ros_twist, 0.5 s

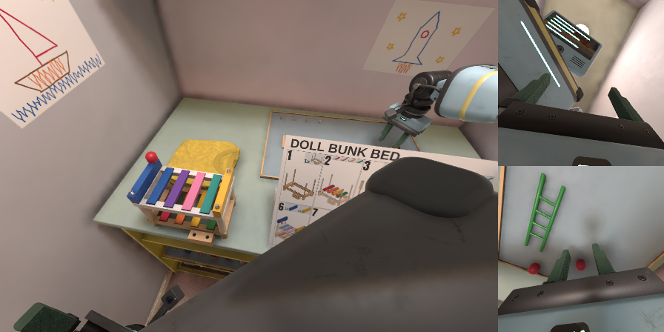R 358 -718 72, 0 0 -100, 100 2 0, 42. L 225 92 306, 0 -20 98, 77 63 13, 110. Base. Head -30 50. Camera 161 -39 550, 56 -32 -77, -50 -87 0

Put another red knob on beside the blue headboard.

right_twist: {linear: {x: -0.026, y: -0.080, z: -0.018}, angular: {x: 0.00, y: 0.00, z: 0.07}}
right_gripper: {position: 0.042}
left_twist: {linear: {x: 0.000, y: 0.000, z: 0.000}, angular: {x: 0.00, y: 0.00, z: 0.00}}
left_gripper: {position: 0.110}
cmd_vel: {linear: {x: 0.000, y: 0.000}, angular: {z: 0.000}}
head: {pan: 0.00, tilt: 0.00}
